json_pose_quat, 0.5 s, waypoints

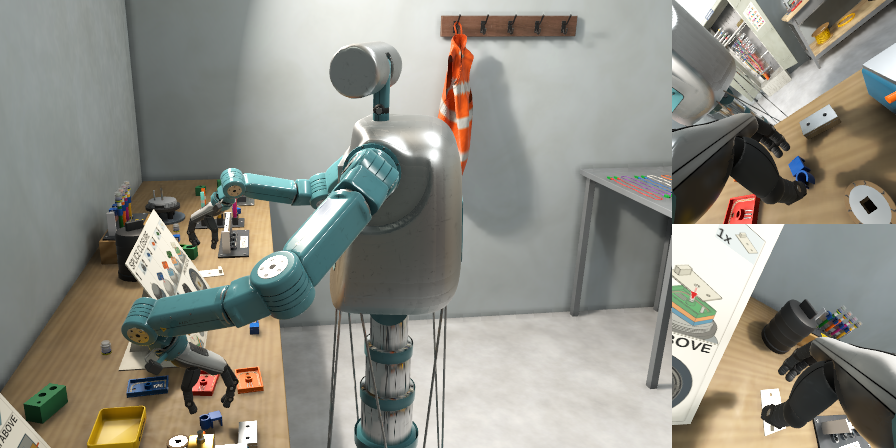R 577 -267 989, 0 0 -100, 96 -29 0, 49, tips 15 14 124, 21 78 125, 4 79 125. L 331 431 912, -1 -1 -100, 86 52 -1, 49, tips 15 -14 124, 21 -79 126, 4 -79 126. Base. Camera -64 1480 1639, 13 -94 -31, -99 -14 0
{"right": {"position": [0.577, -0.267, 0.989], "rotation": [0.000, -0.803, -0.597, 0.001], "gripper": 0.049, "thumb": [0.015, 0.014, 0.124], "index": [0.021, 0.078, 0.125], "middle": [0.004, 0.079, 0.125]}, "left": {"position": [0.331, 0.431, 0.912], "rotation": [0.001, -0.491, -0.871, 0.004], "gripper": 0.049, "thumb": [0.015, -0.014, 0.124], "index": [0.021, -0.079, 0.126], "middle": [0.004, -0.079, 0.126]}, "base": [0.000, 0.000, 0.000]}

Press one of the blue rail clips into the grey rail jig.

{"right": {"position": [0.576, -0.267, 0.989], "index": [0.021, 0.079, 0.126], "middle": [0.004, 0.078, 0.125]}, "left": {"position": [0.331, 0.431, 0.906], "rotation": [0.002, -0.491, -0.871, 0.002], "gripper": 0.050, "thumb": [0.015, -0.015, 0.124], "middle": [0.004, -0.079, 0.125]}}
